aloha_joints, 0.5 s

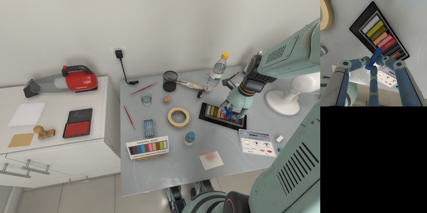R joints 27 7 122 8 42 69, 320 -169 102, -1 1 -100, -20 -98 -1, 15, tips 0 -18 146, 12 7 145, -13 8 145. Torso joints 147. Base. Head -10 56. Camera 53 198 635, 55 -10 -83, -17 -98 0
[0.477, 0.116, 2.134, 0.142, 0.736, 1.199, 0.11, 0.000, -0.018, 0.146, 0.012, 0.007, 0.145, -0.013, 0.008, 0.145, 0.147, 0.000, 0.000, 0.000, -0.176, 0.976]

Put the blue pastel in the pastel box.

[0.560, 0.217, 2.003, 0.155, 0.767, 1.434, 0.00, 0.000, -0.011, 0.143, 0.013, 0.004, 0.145, -0.013, 0.003, 0.144, 0.147, 0.000, 0.000, 0.000, -0.176, 0.976]
